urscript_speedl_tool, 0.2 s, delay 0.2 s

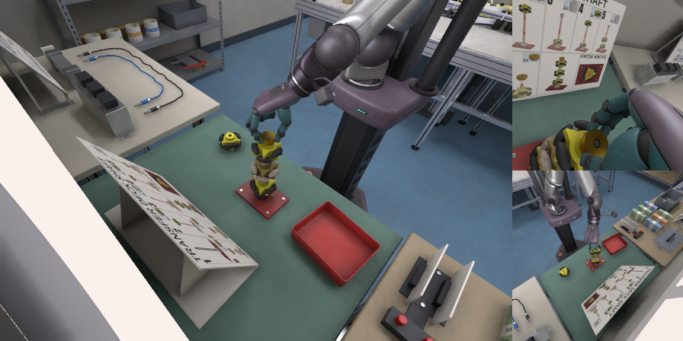R 47 411 478, 1 100 0, -100 1 4, 25, tips 17 26 124, 24 65 125, 5 66 125, -10 43 56, -22 42 51. Camera 655, 3 74 67, 100 -4 0

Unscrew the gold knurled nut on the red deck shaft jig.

speedl(in_tool([0.004, -0.003, 0.000, 0.00, 0.02, -0.94]), a=5)
rq_move(230)
set_thumb([-0.006, 0.003, 0.005])
set_index([0.000, 0.000, 0.000])
set_middle([0.000, 0.000, 0.000])
set_ring([0.000, 0.000, 0.000])
set_little([0.000, 0.000, 0.000])
